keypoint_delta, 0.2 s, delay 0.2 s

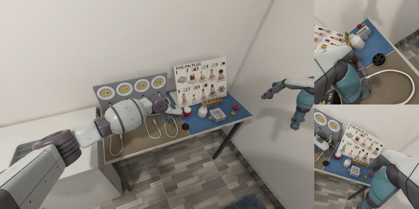R 442 366 332, 0 100 0, -9 0 100, 119, tips 21 -14 152, 30 130 154, 6 130 155. L 109 724 550, 2 100 9, -92 5 -38, 0, tips 24 -45 133, 27 -70 135, 9 -55 79. Base. Head -5 46. Camera 748, 0 72 69, 100 0 0

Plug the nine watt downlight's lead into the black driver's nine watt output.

R500500500 L451448502586488506584475502t501494497i501506497m500500500 B500500500 E499500
